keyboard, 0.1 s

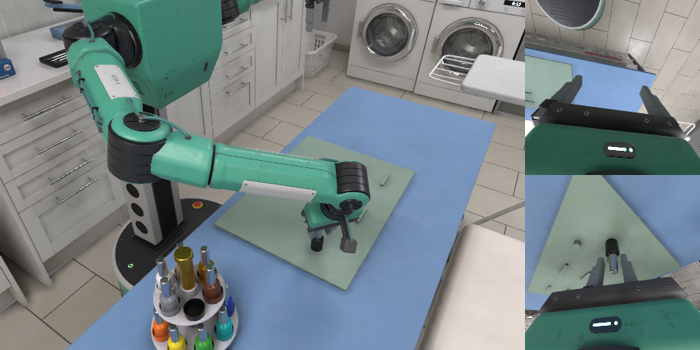R 134 653 639, -12 93 36, -95 0 -32, 30. L 182 411 1346, 1 100 0, 52 0 85, 110. Base. Camera 721, 0 61 79, 100 -1 0

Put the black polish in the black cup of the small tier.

-
